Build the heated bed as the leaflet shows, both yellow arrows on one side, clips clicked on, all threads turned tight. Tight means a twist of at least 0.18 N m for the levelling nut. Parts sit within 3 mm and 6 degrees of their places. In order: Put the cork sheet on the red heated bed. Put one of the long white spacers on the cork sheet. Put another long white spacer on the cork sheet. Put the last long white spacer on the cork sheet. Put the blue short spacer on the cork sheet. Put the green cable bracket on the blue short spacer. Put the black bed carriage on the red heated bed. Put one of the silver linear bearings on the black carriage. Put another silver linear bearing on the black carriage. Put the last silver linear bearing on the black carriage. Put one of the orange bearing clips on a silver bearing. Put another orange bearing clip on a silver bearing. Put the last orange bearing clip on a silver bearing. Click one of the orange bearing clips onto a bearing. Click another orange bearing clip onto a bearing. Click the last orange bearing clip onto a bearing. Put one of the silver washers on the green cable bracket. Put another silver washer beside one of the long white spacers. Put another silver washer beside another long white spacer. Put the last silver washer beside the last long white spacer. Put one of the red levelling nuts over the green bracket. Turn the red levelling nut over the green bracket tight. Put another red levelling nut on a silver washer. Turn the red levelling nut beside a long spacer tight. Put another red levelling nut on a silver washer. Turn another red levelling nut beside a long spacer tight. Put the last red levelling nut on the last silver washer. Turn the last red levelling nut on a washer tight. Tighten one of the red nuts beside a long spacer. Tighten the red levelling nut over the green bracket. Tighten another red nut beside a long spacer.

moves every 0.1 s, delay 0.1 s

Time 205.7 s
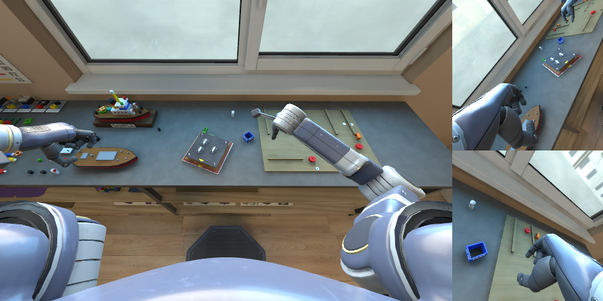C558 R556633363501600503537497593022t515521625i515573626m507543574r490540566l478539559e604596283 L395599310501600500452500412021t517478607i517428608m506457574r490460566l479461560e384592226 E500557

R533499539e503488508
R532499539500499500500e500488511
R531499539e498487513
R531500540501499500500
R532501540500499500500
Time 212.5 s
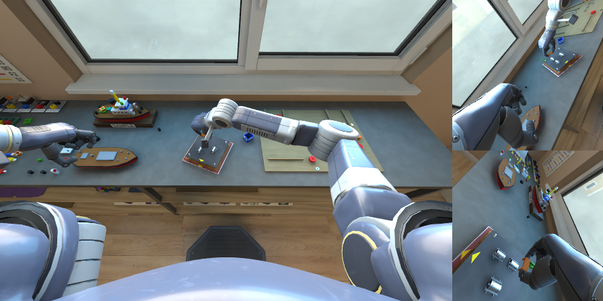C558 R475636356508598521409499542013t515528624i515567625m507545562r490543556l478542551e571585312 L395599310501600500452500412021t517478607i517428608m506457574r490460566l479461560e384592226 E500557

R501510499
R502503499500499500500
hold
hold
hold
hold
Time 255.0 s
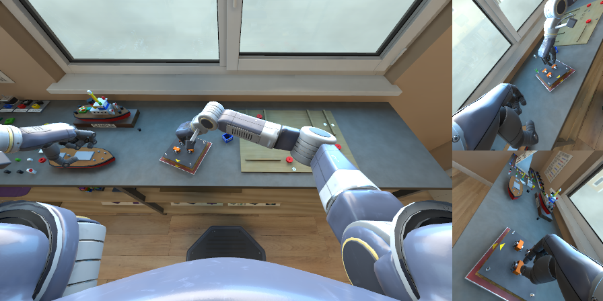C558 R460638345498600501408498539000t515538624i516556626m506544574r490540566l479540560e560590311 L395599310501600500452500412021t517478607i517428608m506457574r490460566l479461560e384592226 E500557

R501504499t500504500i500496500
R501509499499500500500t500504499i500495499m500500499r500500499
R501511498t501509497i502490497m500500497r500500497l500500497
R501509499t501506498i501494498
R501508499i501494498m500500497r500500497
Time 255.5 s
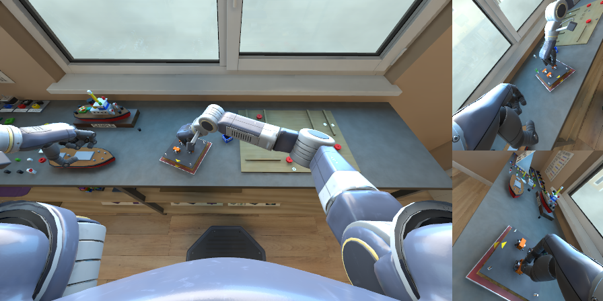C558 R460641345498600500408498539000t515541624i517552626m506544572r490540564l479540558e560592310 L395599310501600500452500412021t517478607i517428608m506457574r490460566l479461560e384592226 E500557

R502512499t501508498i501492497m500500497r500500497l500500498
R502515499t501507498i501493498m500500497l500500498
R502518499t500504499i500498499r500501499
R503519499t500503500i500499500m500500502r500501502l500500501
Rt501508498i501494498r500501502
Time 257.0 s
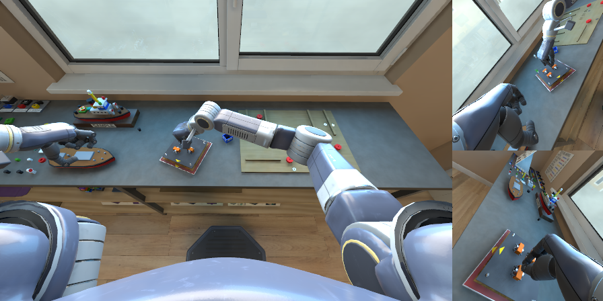C558 R455638345498600500408498539000t514541625i517552626m506544568r490541561l478541555e555589312 L395599310500600500452500412021t517478607i517428608m506457574r490460566l479461560e384592226 E500557

R477499500t501507498i501494498r500500499
R480499500m500500501r500500501l501499501
R485499499t501505499i501496499
R491499499t501505498i501495498m500500502r500500502l501499502
Rt501504498i501495498
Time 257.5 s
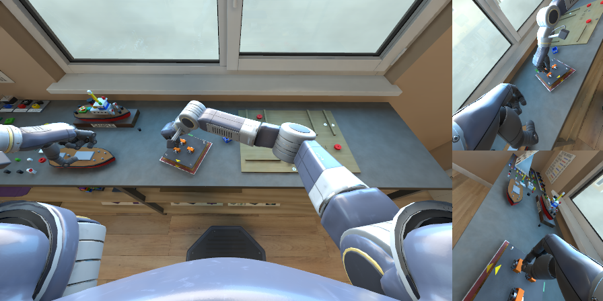C558 R446638345498600500408498539000t514542625i517553626m506544569r490541561l479540555e546588312 L395599310501600500452500412021t517478607i517428608m506457574r490460566l479461560e384592226 E500557

Rr500500501
Rt501505498i501494498
Rm500500499r500500499l500500499
hold
R501500499i501495498m500500498r500500498l500501499
R501503499
R501506499t501504498e499500500
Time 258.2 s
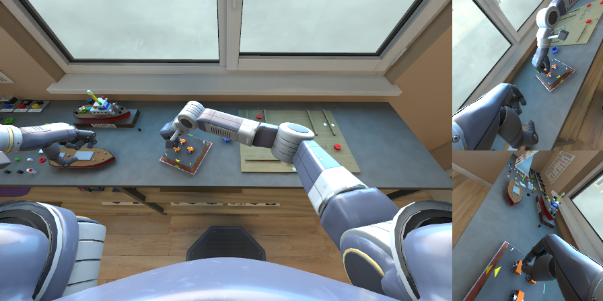C558 R445638345498600500408498539000t514542624i517553626m506544569r490541561l479540555e545588312 L395599310501600500452500412021t517478607i517428608m506457574r490460566l479461560e384592226 E500557

R501507498i501495499e499500500
R501507499501500500500
R501508499
R501507499
R502510499t501507498i501493498l500500499
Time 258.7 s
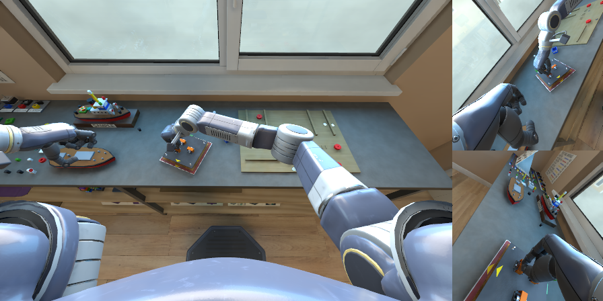C558 R445641345498600501408498539000t514541624i518552626m506544568r490541561l479540555e545589312 L395599310500600500452500412021t517478607i517428608m506457574r490460566l479461560e384592226 E500557

R502514499t501508498i501492497m500500498r500501498l500500498
R502517499m500500497
R502518499r500501498l500501498
R503519499t501503500i499498500m500500501r500500501l501500500
Rm500500504r500499503l501499503
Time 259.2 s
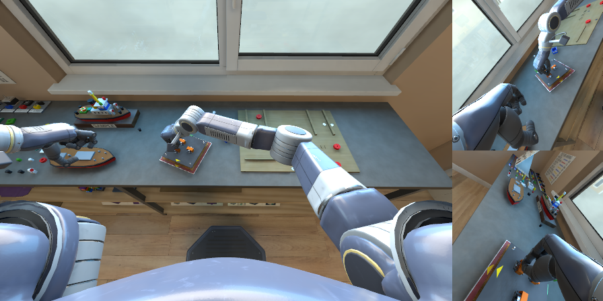C557 R444642346497600502408497539000t513542624i518551625m506544566r490542559l478541553e543589313 L395599311500600500452500412021t517478607i517428608m506457574r490460566l479461560e383592227 E500557

Rt502504500i499497499m500500505r500499504l501499504
Rt503508498i501492497m500500502r500500502l500500502
R503516499t502508498m500500499r500500499l500500499
R503508499t502506499i501493498m500500498
R504499501t502501500i500498500m500499500r499500500l501500500
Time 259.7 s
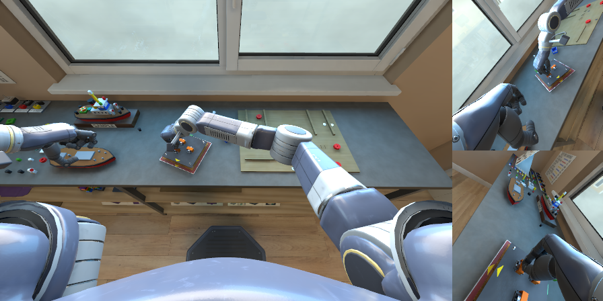C557 R444641346498600501408498539000t513543624i517552626m506544569r490541561l479540555e544589312 L395599310500600500452500412021t517478607i517428608m506457574r490460566l479461560e384592227 E500557

R505492506t502504499i500495499m500500503r500500502l500500502
R507487511t502506498i501493498m500500502
R510489516i501493498r500500501l500500501
R511495518t502505499i501495499m500500499r500500499l500500499e501494503
R509499518t502504499r500500499e500495502
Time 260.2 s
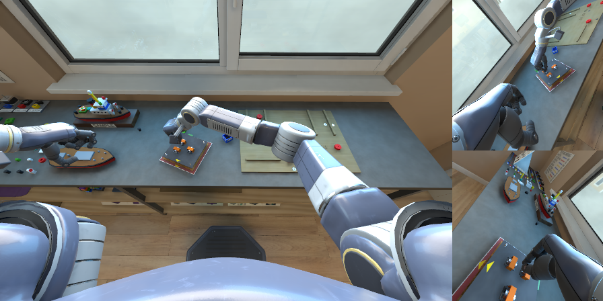C558 R448638352499600501408498539000t513542625i517552626m506544570r490541563l479540557e546587313 L395599310500600500452500412021t517478607i517428608m506457574r490460566l479461560e384592226 E500557

R506499514i501496499l501500500
R504499507t502504498i501497499m500500501r500500501
Ri500498499
Ri500497499l500500501
Rt501502499i499500500m500500501
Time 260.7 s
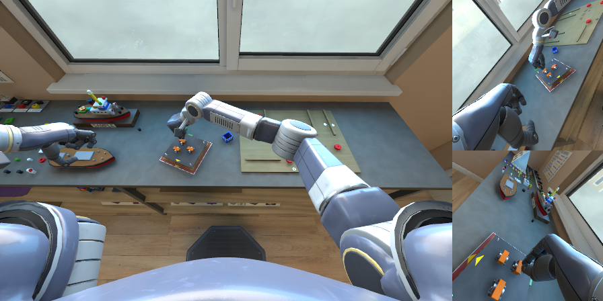C558 R450638356498600501408498539000t513540625i517551625m506544571r490541563l479540557e546586313 L395599310501600500452500412021t517478607i517428608m506457574r490460566l479461560e384592226 E500557

Ri500501500m500500502r500499501l500500501
Rt502505498i501498499m500500501
R500501499t501506498i501496498m500500499r500500499l500500499
R500503499t501504499i500499500
R501506499t501503499i500501500m500500499r500501500l500499500
R501507499m500500501r500500501l500500501
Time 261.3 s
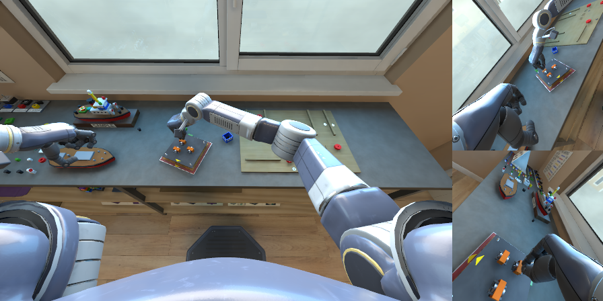C558 R450639356498600501408498539000t513540624i517551625m506544571r490541563l479540557e545587313 L395599310501600500452500412021t517478607i517428608m506457574r490460566l479461560e384592226 E500557

R501507499t502506498i501498499m501500500r499500500l501500500
R501507499t501504499i500500499m500500499
R501507499m500500499
R501510498t501505498i500500499m499500500
R501513499499500500500m500500501
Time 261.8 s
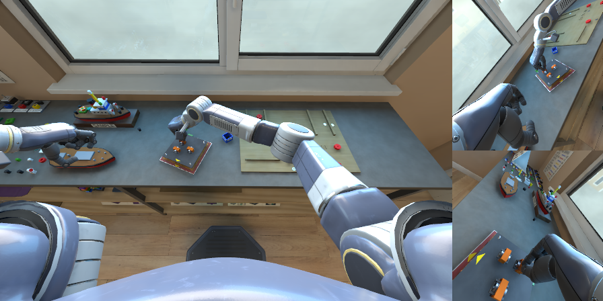C558 R449641357498600502408497539000t513539624i518549625m506544570r490541563l479540557e544588313 L395599310500600500452500412021t517478607i517428608m506457574r490460566l479461560e384592226 E500557

R501517499t502507498i500499499
R501519499t502509498i500497499m500500499
Rt502510498i500496498m500500497r500501498l500501498
Rr500501497
R502519499t502508499i500498499
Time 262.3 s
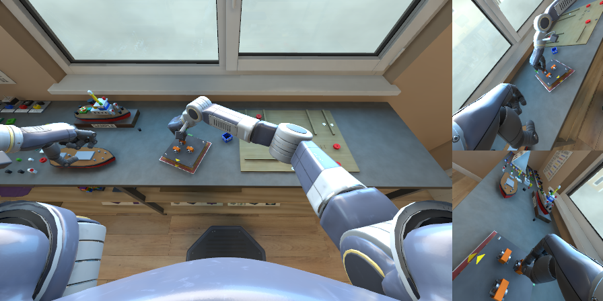C557 R449642358498600501408497539000t513539624i517548625m506544569r490541561l479540555e543588313 L395599311500600500452500412021t517478607i517428608m506457574r490460566l479461560e383592227 E500557

Ri500499500m500500501r501500500
Rt503507499r500499502l500499501
R502518499t503504500i500502501m500500503r500499503l500499503
R502510499t503508498i500497499m500500503r500499503
R501501499t503509498i501495498m500500501r500500501l501500501
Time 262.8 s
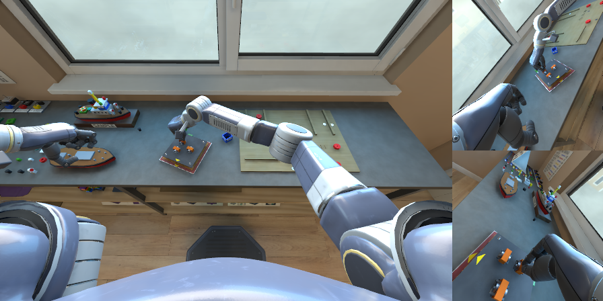C557 R449641357498600501408498539000t513540625i517551626m506543571r490540563l478540557e543588313 L395599311500600500452500412021t517478607i517428608m506457574r490460566l479461560e383592227 E500557

R501494499m500500499r500501499l501500499
R501488499t502505498i500498499e504493503
R502488498t502502499i500502500m500500501r500500501l500500501
Rt502502499m500500502
Rm500500503r500499503l500500502
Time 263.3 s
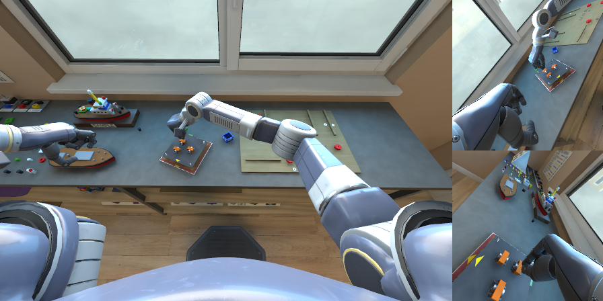C558 R450638356498600501408498539000t513539625i517550625m506543572r490541564l479539558e545586313 L395599310500600500452500412021t517478607i517428608m506457574r490460566l479461560e384592226 E500557

hold
Rl500500501
Rm500500501
R501499499
Ri500503500
hold
Rt501502499
hold
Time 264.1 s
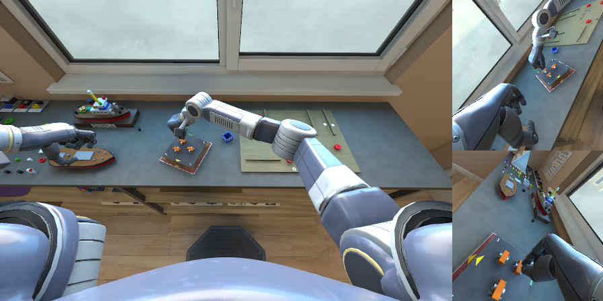C558 R450638356498600500408498539000t513539625i518550625m506543573r490540566l478539559e545586313 L395599310501600500452500412021t517478607i517428608m506457574r490460566l479461560e384592226 E500557

Rt501503499
Rt502504499i500501500
hold
Rm500500499
Rt501504499
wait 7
Rt501503499i500502500
hold
hold
Rt501504499r500500499
Ri500501500
Rl501500499
R501497499i500502500
R501489499
R501482499t501503499
R501486499
R501494499
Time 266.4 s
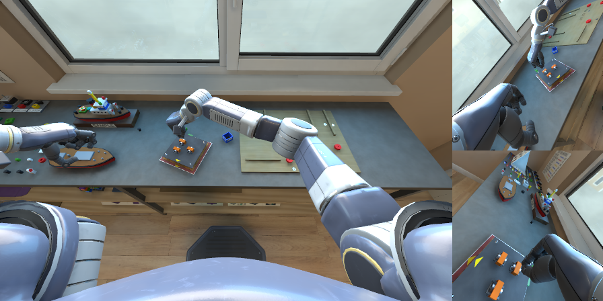C558 R450634356498600500408498539000t513539624i518550625m506543573r490540565l479539558e546584314 L395599310501600500452500412021t517478607i517428608m506457574r490460566l479461560e384592226 E500557

Rt501504499
Rm500500499
hold
Ri500502500
Rt501499500i500509502
Rt500482503i498526504m500500501
Rt499467502i497546501
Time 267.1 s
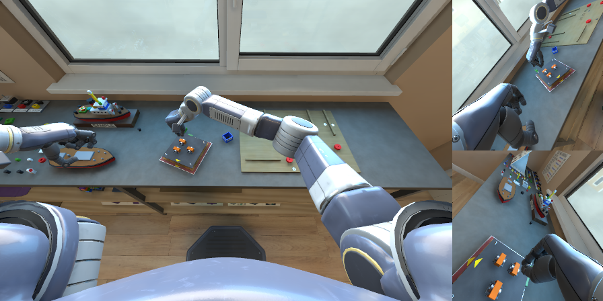C558 R450633356498600500408498539000t514536625i518556627m506543572r490540565l479539558e546584314 L395599310501600500452500412021t517478607i517428608m506457574r490460566l479461560e384592226 E500557

Rt501457499i498546498m500500502r500500501l500500501
Rt501463496
Ri500518495
Rt501489497
Rt501497499
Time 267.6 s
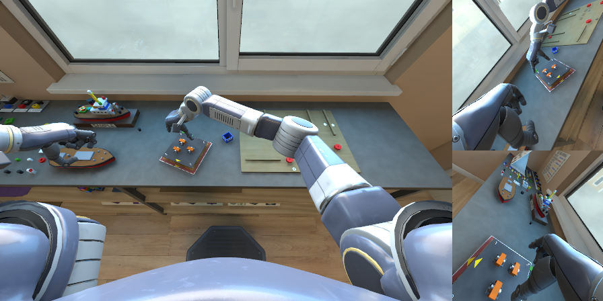C558 R450633356498600500408498539069t514489623i516603625m506543574r490540566l479539559e546584314 L395599310501600500452500412021t517478607i517428608m506457574r490460566l479461560e384592226 E500557

Ri500503499
R502499498t500508502i499497501
R512499496t500516501i499489501
R525499493500499500500t500516499i499488501
R539499490500498500500t500512495i500489497e538508497
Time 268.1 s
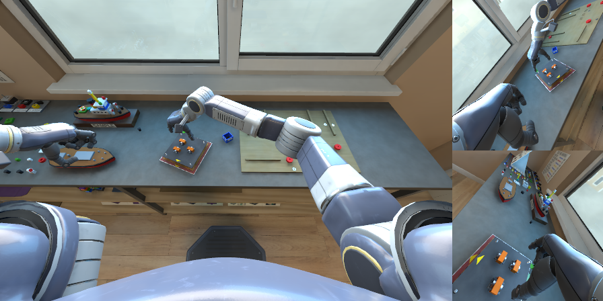C558 R453633355498600501408498539056t515498624i515596626m506543574r490540566l479539559e548584314 L395600310501600500452500412021t517478607i517428608m506457574r490460566l479461560e384592226 E500557

R549500488500498500500t500510490i500491490e547509493
R553500487t501511484i501488482e549511488
R554500486500498500500t501511487i501490485e548511483
R554499485t501512492i501490492e546510480
R553499485499498500500t501510497i502490498e543510477
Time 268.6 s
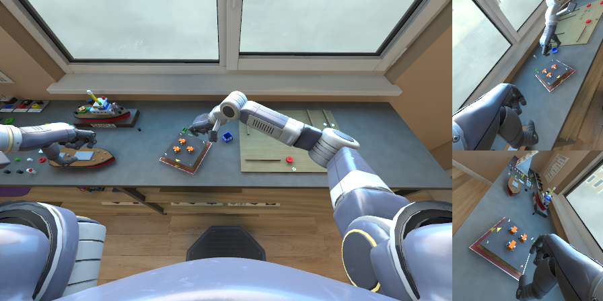C558 R482633348498600501407497536026t516518607i516576608m506543574r490540566l479539559e578591306 L395599310501600500452500412021t517478607i517428608m506457574r490460566l479461560e384592226 E500557

R554500486t501505499i501495500e541508474
R554500486500498499500t500501500i501495500
R554500486i500496500
R554500486499498499500
R554500487499498500500t500503500e531503465
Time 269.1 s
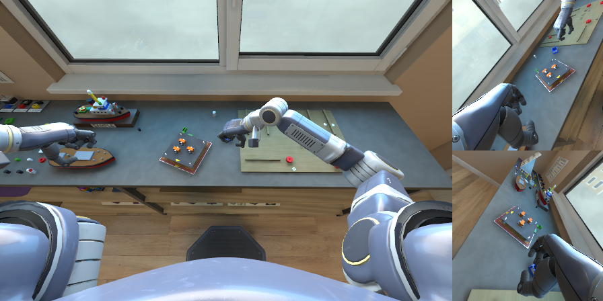C558 R511632341498600501406498533017t517523607i517567608m506543574r490540566l479539559e598596289 L395599310501600500452500412021t517478607i517428608m506457574r490460566l479461560e384592226 E500557

R554500487t500501500e528501463
R554500486499498500500t500503499i500497499m500500498r500500499l500500499e524501462
R554500486t501500500i500499500m500501500r500500501l500500501e521500463
R554500487500498499500t500502499i500498499m500500499r500500499l500500499
R554499487500498499500t501502500i500502500m500500501r500500501l500500501
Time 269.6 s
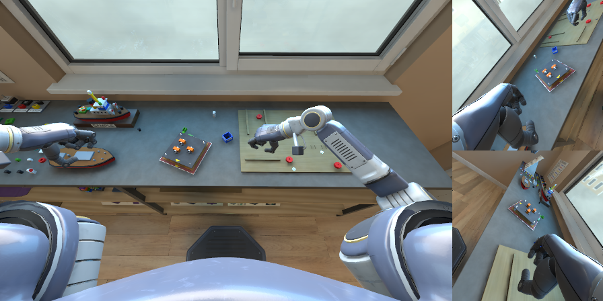C558 R537633335497600501405497531014t517526606i517565607m506544573r490540566l479539559e610597272 L395599310501600500452500412021t517478607i517428608m506457574r490460566l479461560e384592226 E500557

R553499486
R553501487499499500500e510496469
R552505487499498500500e508495473
R549511488e504498476
R536523491500498499500e499505482
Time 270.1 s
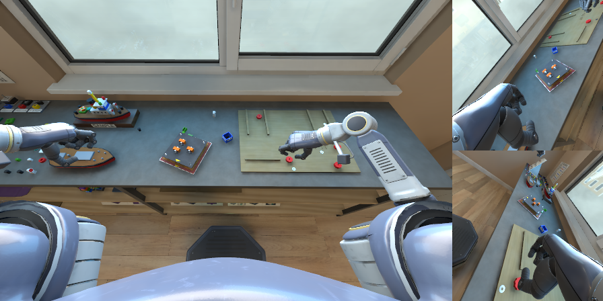C558 R568635328497600501404497528012t518528606i518567607m506543574r490540566l478539560e616596251 L395599310501600500452500412021t517478607i517428608m506457574r490460566l479461560e383592226 E500557

R520533495e495510490
R508531497e494510496
R502522499
R500512499
hold
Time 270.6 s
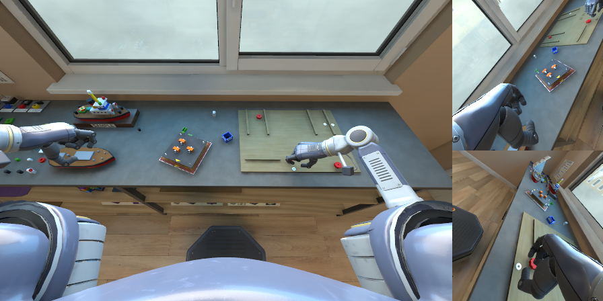C558 R574648326498600501404498526012t518528606i518567607m506543574r490540566l478539560e613600247 L395599310500600500452500412021t517478607i517428608m506457574r490460566l479461560e383592226 E500557

hold
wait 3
R499499500
hold
hold
R500500499
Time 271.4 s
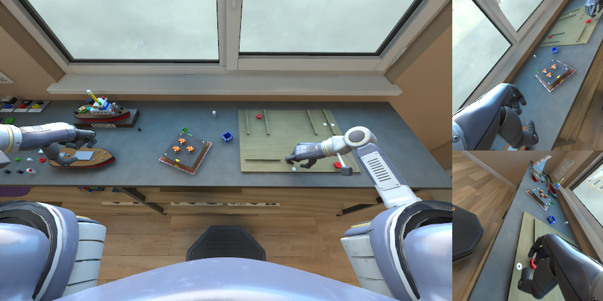C558 R574648326498600501404498526012t518528606i518567607m506543574r490540566l478539560e613600248 L395599310500600500452500412021t517478607i517428608m506457574r490460566l479461560e383592226 E500557

hold
R500501499
R500509498
R501518498500499501500
R501519498
R500515499500500500500
R500509499
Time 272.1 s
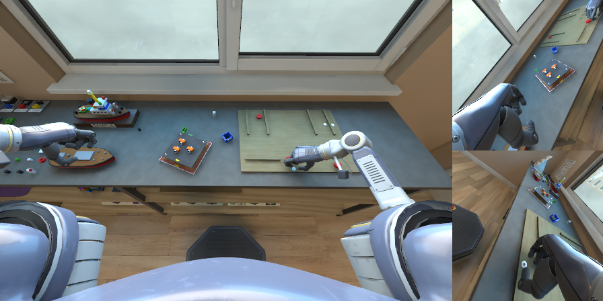C558 R574654326497600500403497526012t518528606i518567607m506543574r490540566l478539560e611603247 L395599310500600500452500412021t517478607i517428608m506457574r490460566l479461560e383592226 E500557

hold
hold
Rt500503501i500497501
Rt500504501i500496501
Ri500495501
Rt500503500i501495500
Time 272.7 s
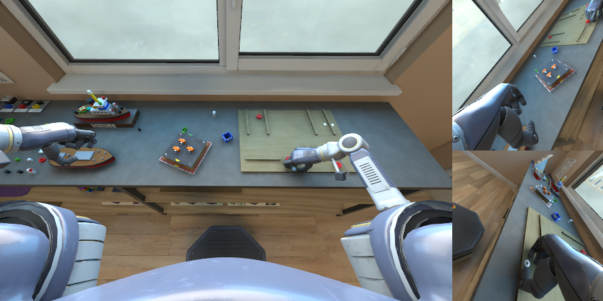C558 R574656326498600500403498526008t518530606i518564608m506543574r490540566l478539560e611604247 L395599310500600500452500412021t517478607i517428608m506457574r490460566l479461560e383592226 E500557

Ri501495500
Rt500502500i501495500
Rt500502500i500495500
Rt500503500i500495500
Rt500499500i499500500
